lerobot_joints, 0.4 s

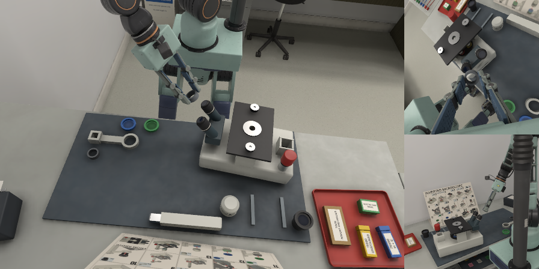R joints 44 4 19 127 33 64 -97, 362 3 234, 7 53 -85, 82 -51 -26, 35. Torso joints 358. Base. Camera 862 56 767, -56 -1 -83, -9 99 5
{"j1.pos": 43.6, "j2.pos": 3.6, "j3.pos": 19.2, "j4.pos": 126.7, "j5.pos": 33.1, "j6.pos": 64.5, "j7.pos": -96.8, "grip.pos": 25, "t1.pos": 357.7, "forward.pos": 0.0, "left.pos": 0.0, "turn_left.pos": 0.0}

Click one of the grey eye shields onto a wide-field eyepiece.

{"j1.pos": 42.4, "j2.pos": 4.5, "j3.pos": 20.0, "j4.pos": 129.0, "j5.pos": 36.3, "j6.pos": 62.7, "j7.pos": -97.3, "grip.pos": 16, "t1.pos": 357.7, "forward.pos": 0.0, "left.pos": 0.0, "turn_left.pos": 0.0}
